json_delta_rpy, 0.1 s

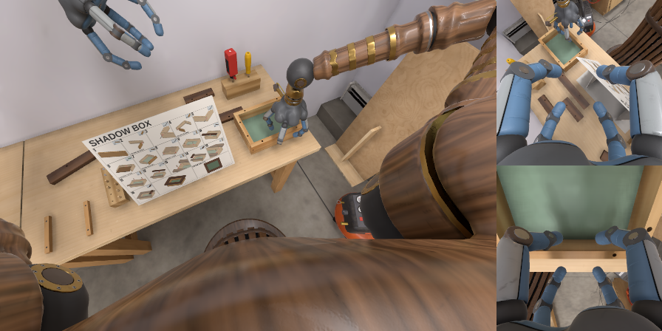R 513 -287 80, 1 0 -100, -57 -82 0, 83, tips 0 -52 178, 51 0 179, 0 51 179, -51 0 179. L 656 121 421, -29 -61 -74, -91 -8 41, 87, tips 0 53 179, 54 0 179, 0 -54 179, -54 0 179. Base. Camera 96 -17 746, 40 -11 -91, -26 -97 0

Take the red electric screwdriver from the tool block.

{"right": {"position": {"x": 4.3, "y": 2.4, "z": 18.8}, "rotation": {"roll": 1.2, "pitch": -0.9, "yaw": -0.1}, "grip": 0.44}, "left": {"position": {"x": -9.3, "y": 18.2, "z": -5.9}, "rotation": {"roll": 0.6, "pitch": -1.9, "yaw": -3.3}, "grip": 0.33, "thumb": {"thumb_x": 0.0, "thumb_y": -3.6, "thumb_z": 0.0}, "index": {"index_x": -3.7, "index_y": 0.0, "index_z": 0.0}, "middle": {"middle_x": 0.0, "middle_y": 3.4, "middle_z": 0.0}, "ring": {"ring_x": 3.4, "ring_y": 0.0, "ring_z": 0.0}}}
